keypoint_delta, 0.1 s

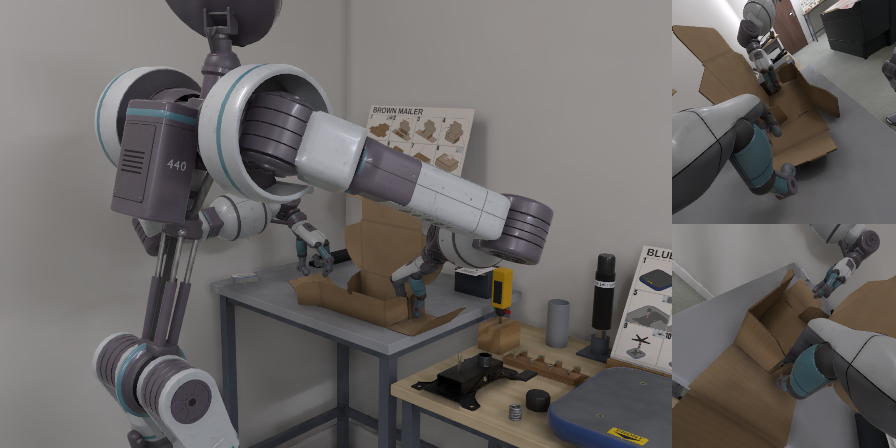R 203 614 1792, 13 98 14, -75 0 66, 0, tips 20 45 153, 27 62 153, 6 63 152. L -60 584 2038, 12 99 -11, -75 16 64, 35, tips 24 -20 138, 23 -96 141, 9 -54 93. Base. Camera 637, 0 21 98, 100 0 0

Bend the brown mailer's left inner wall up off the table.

R501525500500500496500500496t505527490i502486494m500495498 L518483486509499492500498498t499495498i500500500m500500500 B500500500
